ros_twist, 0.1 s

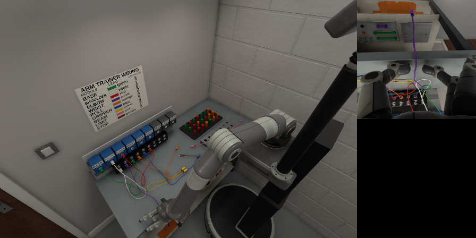R 311 591 13, 50 8 -86, 0 100 9, 26, tips 0 -26 157, 30 122 159, 0 23 160, -30 125 157. Base. Camera -53 759 1084, 56 -49 -67, -68 -74 -2

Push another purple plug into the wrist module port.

twist: {linear: {x: 0.002, y: -0.001, z: -0.030}, angular: {x: 0.00, y: 0.00, z: 0.00}}
gripper: {position: 0.026}
thumb: {thumb_x: 0.000, thumb_y: 0.000, thumb_z: 0.000}
index: {index_x: 0.000, index_y: 0.000, index_z: 0.000}
middle: {middle_x: 0.000, middle_y: 0.000, middle_z: 0.000}
ring: {ring_x: 0.000, ring_y: 0.000, ring_z: 0.000}
cmd_vel: {linear: {x: 0.000, y: 0.000}, angular: {z: 0.00}}
